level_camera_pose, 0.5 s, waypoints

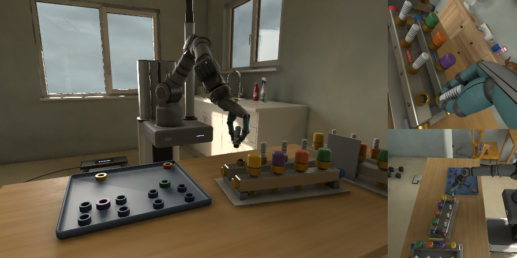R 123 162 629, -1 100 0, 73 0 -69, 7, tips 12 28 105, 20 46 106, 5 47 105. Base. Camera 307, 0 21 98, 100 0 0
R531540407499600500573500431007t500500500i500500500m500500500 B500500500

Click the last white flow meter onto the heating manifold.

R534549408500600500579500439000t503516495i498491497m499494497
